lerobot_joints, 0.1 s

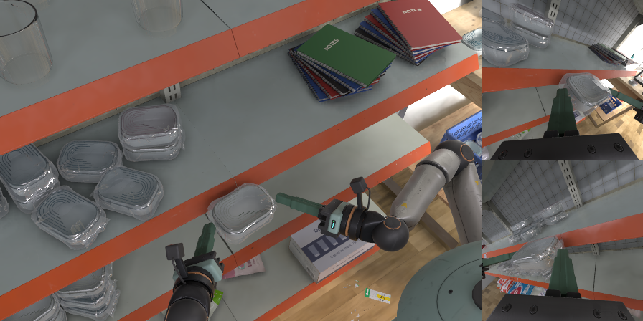R joints 110 25 -75 130 40 -81 -65, 429 44 1031, 86 48 -18, 33 -79 -52, 0. L joints 93 79 -50 122 -78 57 42, 444 214 1037, 73 -58 -36, -41 -79 46, 0. Torso joints 110. Camera 19 411 1847, 52 -34 -78, -54 -84 0
{"right_j1.pos": 110.3, "right_j2.pos": 24.8, "right_j3.pos": -75.4, "right_j4.pos": 129.7, "right_j5.pos": 40.3, "right_j6.pos": -80.9, "right_j7.pos": -65.3, "right_grip.pos": 0, "left_j1.pos": 92.5, "left_j2.pos": 79.0, "left_j3.pos": -50.4, "left_j4.pos": 122.5, "left_j5.pos": -78.4, "left_j6.pos": 56.7, "left_j7.pos": 42.4, "left_grip.pos": 0, "t1.pos": 110.3}

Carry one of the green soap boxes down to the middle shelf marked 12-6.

{"right_j1.pos": 110.4, "right_j2.pos": 24.2, "right_j3.pos": -75.0, "right_j4.pos": 129.0, "right_j5.pos": 40.5, "right_j6.pos": -79.4, "right_j7.pos": -65.7, "right_grip.pos": 0, "left_j1.pos": 92.8, "left_j2.pos": 77.5, "left_j3.pos": -50.3, "left_j4.pos": 122.2, "left_j5.pos": -77.8, "left_j6.pos": 56.7, "left_j7.pos": 42.6, "left_grip.pos": 1, "t1.pos": 87.3}
